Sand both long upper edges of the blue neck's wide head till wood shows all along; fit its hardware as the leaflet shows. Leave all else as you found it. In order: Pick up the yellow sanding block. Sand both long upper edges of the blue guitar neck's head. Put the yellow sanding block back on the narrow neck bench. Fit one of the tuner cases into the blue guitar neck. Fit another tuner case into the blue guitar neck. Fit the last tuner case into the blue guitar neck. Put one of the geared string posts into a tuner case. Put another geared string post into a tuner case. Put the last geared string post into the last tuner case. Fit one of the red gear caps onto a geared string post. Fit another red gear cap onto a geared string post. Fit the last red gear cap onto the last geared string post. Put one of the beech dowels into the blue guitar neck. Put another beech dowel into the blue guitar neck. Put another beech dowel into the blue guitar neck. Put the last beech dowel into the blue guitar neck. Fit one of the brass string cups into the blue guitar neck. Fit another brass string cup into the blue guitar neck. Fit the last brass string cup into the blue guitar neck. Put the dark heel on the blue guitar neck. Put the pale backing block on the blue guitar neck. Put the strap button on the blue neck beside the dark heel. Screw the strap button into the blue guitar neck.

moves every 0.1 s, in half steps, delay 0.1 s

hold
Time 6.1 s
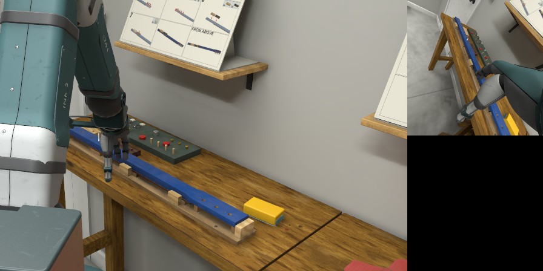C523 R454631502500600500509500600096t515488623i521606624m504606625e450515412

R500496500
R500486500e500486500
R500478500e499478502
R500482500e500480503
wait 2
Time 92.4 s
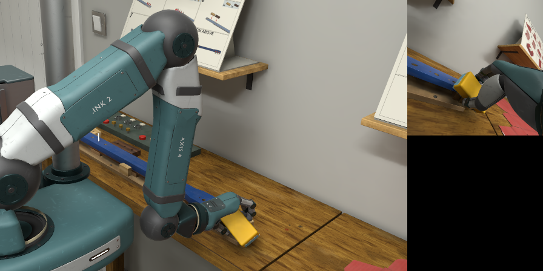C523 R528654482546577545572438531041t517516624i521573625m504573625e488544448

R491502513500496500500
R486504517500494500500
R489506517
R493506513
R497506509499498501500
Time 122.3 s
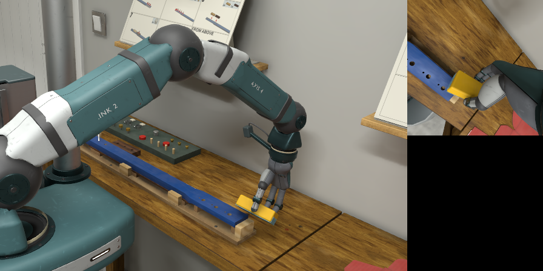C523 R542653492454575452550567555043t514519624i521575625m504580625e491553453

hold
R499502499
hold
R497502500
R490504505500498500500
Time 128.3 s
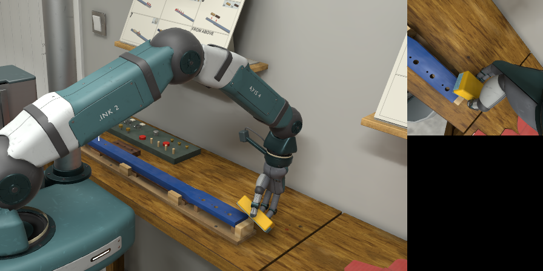C523 R539655492454574451549567556042t508520623i521575625m504580625e490552453

R501506487
R489506498500498500500t505533490
R479506508500496500500
R476508511499496501500t503533490m500489498
R483508503499498501500
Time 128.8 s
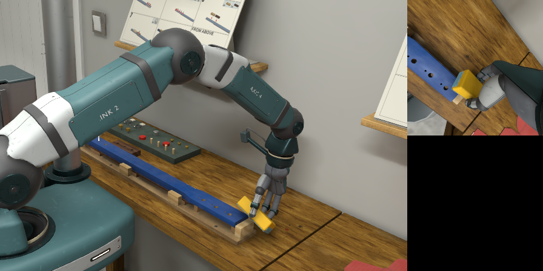C523 R539655493455575451549567557042t507520623i520575625m504579625e490552454

R494508492499502501500t510532491m500488497
R501506484
R505508480499504501500
R500508486
R490506496499500501500t504533490
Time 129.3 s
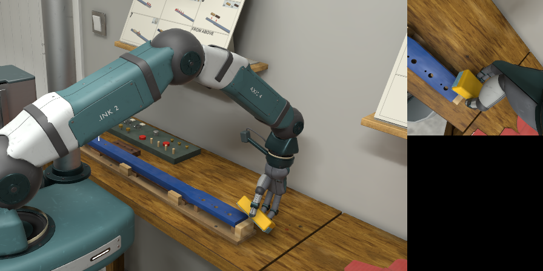C523 R540656492454574452549567556042t512519624i521575625m504579625e491552453

R480506506500496500500
R473508511500494500500t503533490
R480506503
R493506493499502501500t511532491
R502506483
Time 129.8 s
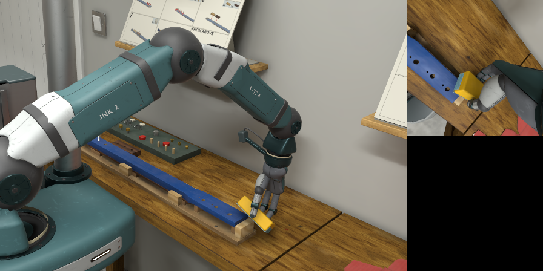C523 R539656493455575451549566557042t505520623i520575625m503580625e490552454

R508506480499504501500
R500506486t507532491
R489506498499500501500t503533490m501490498
R479506508499496501500
R475506512499494501500
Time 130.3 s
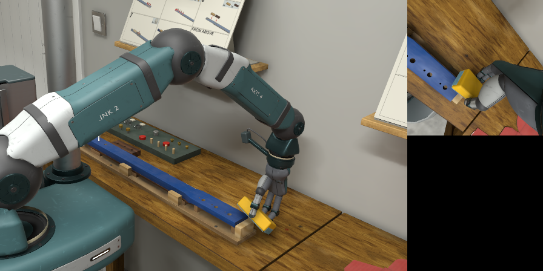C523 R540656492454575452549567556042t510519623i520575625m504579625e490552453

R483506503
R494508492499502501500t512532491m500487497
R504508481499504501500
R508506480499504501500
R505506480499504501500t507533491m500488498
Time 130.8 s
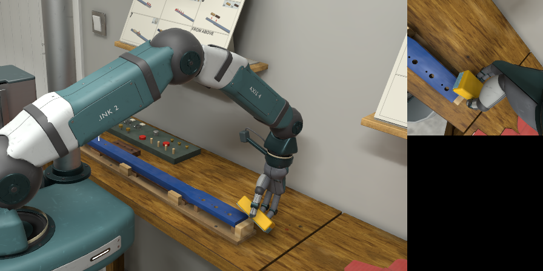C523 R540656492454574451549567556042t511519624i521576625m504579625e491552453

Rt503533490m500490498
hold
Rt501533490
hold
R500490500500500500500
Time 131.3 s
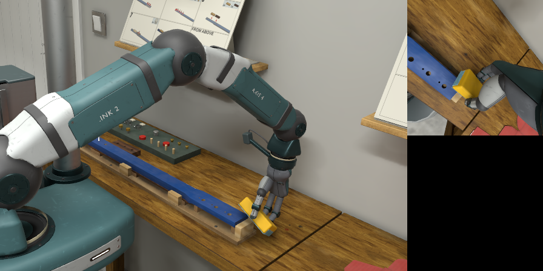C523 R541656491453574452550567555042t511519624i521575625m504579625e491553453

R504472504501500499500t502533490
R500464506507502490500
R490466505513504480500
R482472502519506474500
R479474502522508471500
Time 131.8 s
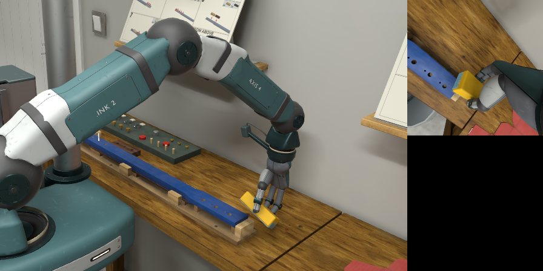C523 R540650492459581458557559558042t507520623i521575625m504580625e486541449

R475478504523508470500
R470480505525506471500
R458488513523502472500
R445498520523498475500
R439504525523496478500t505532491m501488498
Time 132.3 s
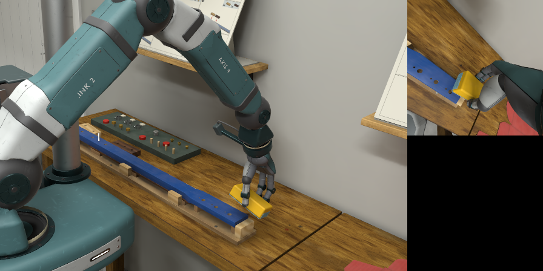C523 R531646495482596480571527565042t506520623i521575625m504580625e473526444

R437506526523496478500
R441506527523496481500
R446508526522496482500
R460514520517496488500
R476522511510498493500
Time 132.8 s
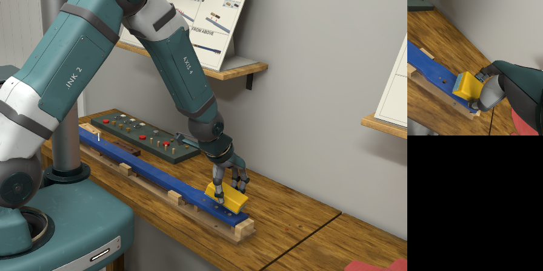C523 R519648501498600497571503571042t505520623i521575625m506580625e466522445

R488526507
R490524507500498500500
R492516506500498500500
R496508504
Rt508532491i500479495m499488497
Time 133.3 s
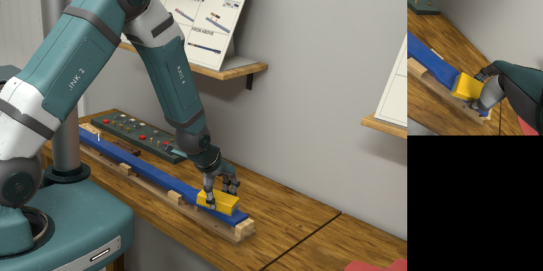C523 R517653503500600500570500572042t504520623i521574625m506579625e468525448

hold
R497502503t507528493i499482496m499490498
Rt502512498i499493498m500496499
Rt500499500i499501500m500501500
Rt500497500i500503500m500503500
